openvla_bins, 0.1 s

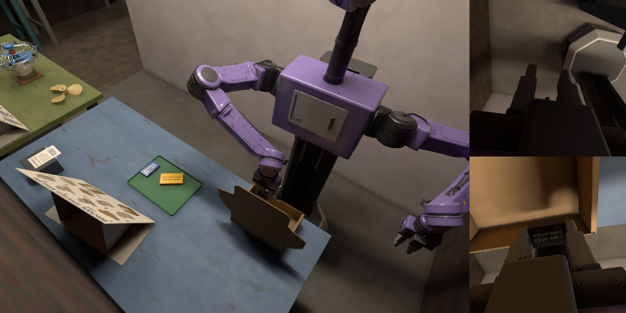R 116 145 1060, -3 64 77, -82 -45 35, 46. L 547 287 875, -2 64 77, -82 -45 36, 30. Base. Camera 1017, 2 -64 -77

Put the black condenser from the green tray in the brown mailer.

127 138 140 128 128 128 97 128 128 128 128 128 128 82 128 128 128
